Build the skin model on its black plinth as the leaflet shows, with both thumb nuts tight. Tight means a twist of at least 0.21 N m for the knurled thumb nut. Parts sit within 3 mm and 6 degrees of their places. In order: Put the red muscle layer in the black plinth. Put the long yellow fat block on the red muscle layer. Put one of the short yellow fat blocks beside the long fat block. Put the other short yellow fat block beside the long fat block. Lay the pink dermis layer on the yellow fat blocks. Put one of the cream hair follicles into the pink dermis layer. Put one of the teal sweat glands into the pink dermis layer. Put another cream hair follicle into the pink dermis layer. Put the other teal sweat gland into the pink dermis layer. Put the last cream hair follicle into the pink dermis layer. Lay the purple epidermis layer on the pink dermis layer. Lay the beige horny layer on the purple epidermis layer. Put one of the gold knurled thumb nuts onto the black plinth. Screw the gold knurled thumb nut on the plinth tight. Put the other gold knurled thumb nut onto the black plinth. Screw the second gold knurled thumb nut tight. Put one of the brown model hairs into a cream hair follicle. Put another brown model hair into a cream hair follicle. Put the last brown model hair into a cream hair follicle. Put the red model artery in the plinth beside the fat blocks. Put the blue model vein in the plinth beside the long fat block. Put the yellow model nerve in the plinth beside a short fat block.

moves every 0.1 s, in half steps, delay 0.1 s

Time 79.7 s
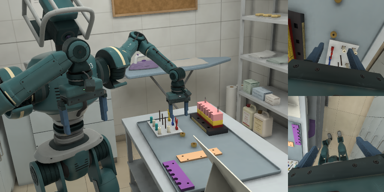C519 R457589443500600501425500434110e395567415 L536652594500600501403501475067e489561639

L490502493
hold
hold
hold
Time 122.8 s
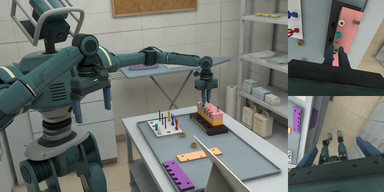C519 R459589462500600501438500421110e404567424 L577647622499600501597501524015e505582637

L500510500
L500510500
L500510500
L500512500
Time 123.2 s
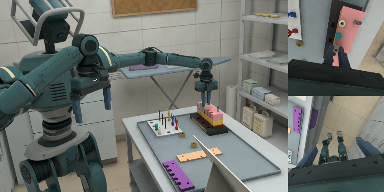C519 R459589462500600501438500421110e404567424 L577650622499600501597500524015e505583637

L500512500
L500510500
L500510500
L500510500e502496499
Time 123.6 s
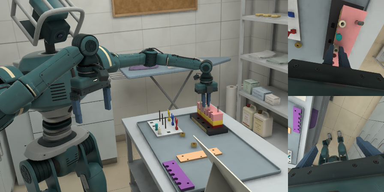C519 R459589462500600501438500421110e404567424 L577652622499600501597500524015e505583637

L500510500e503494498
hold
L500502500
hold
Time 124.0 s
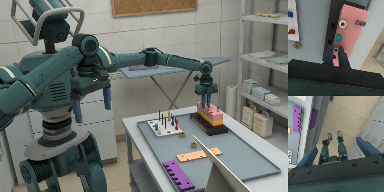C519 R459589462500600501438500421110e404567424 L577654622499600501597500524015e506583636

hold
L500502500500500500514
L500502500500500500509
hold
hold
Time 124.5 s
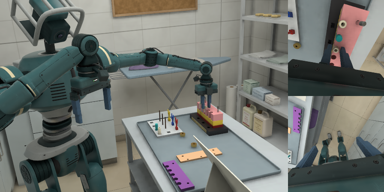C519 R459589462500600501438500421110e404567424 L577654622499600501597500524024e506583636

L497488500
L494466499
L472458495500504500500
L436468489500510500500
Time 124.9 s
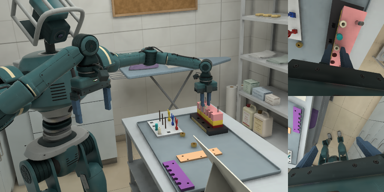C519 R460589462500600501438500421110e404567424 L577651622499600501597500524024e505582637

L404486485500514500507
L386504481500516500500
L377518479500518500500
L374522479498520501500
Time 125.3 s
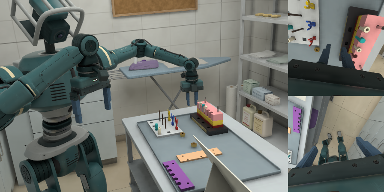C519 R459589462500600501438500421110e404567424 L555648619500600502599499513031e492572649

L373522480498520501500e433456530
L373522480498518501500e437464525
L377522479498518501500
L387520480498518501500
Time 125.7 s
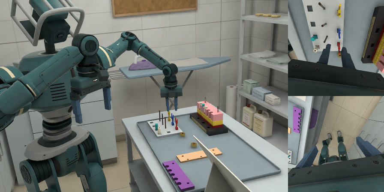C519 R459589462500600501438500421110e404567424 L527652614501600501600499499031e478563656

L407520483500514503500
L437520488500508503500
L464518494498504501500
L486510498500502500500
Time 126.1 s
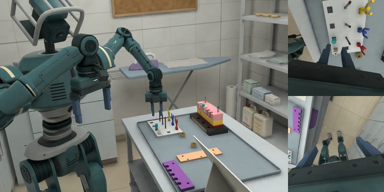C519 R459589462500600501438500421110e404567424 L510656611500600500599500490031e471557657

L498502501
hold
hold
hold
L500518500
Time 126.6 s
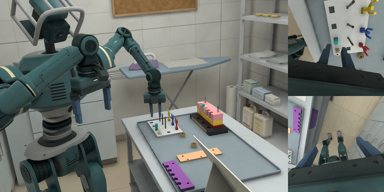C519 R459589462500600501438500421110e404567424 L509657611500600500599500489031e471557657

L499534498
L500544497
L500546497
L502542499
